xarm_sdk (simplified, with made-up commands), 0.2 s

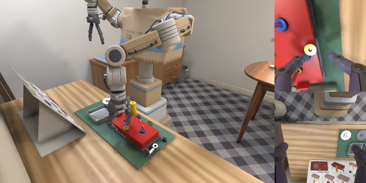R 288 -154 338, 0 0 -100, 0 100 0, 126, tips 0 -74 146, 0 74 147. L 486 319 67, -1 0 -100, 99 -11 -1, 33, tips 0 23 146, 0 -27 147. Base. Camera 801 765 522, -60 -65 -47, -73 68 0
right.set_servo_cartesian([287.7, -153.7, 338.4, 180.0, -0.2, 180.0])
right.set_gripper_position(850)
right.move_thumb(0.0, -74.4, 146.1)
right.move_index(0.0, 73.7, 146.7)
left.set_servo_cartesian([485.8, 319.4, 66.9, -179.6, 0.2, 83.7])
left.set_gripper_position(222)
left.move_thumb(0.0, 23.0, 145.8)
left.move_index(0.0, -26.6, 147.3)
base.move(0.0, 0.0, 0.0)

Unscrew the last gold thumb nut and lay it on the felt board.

right.set_servo_cartesian([288.5, -154.7, 338.0, 179.9, -0.2, 180.0])
right.move_index(0.0, 73.6, 146.8)
left.set_servo_cartesian([472.5, 332.9, 67.6, -179.8, 0.2, 83.7])
left.set_gripper_position(151)
left.move_thumb(0.0, 23.8, 146.1)
left.move_index(0.0, -15.6, 144.3)
base.move(0.1, 0.0, 0.0)
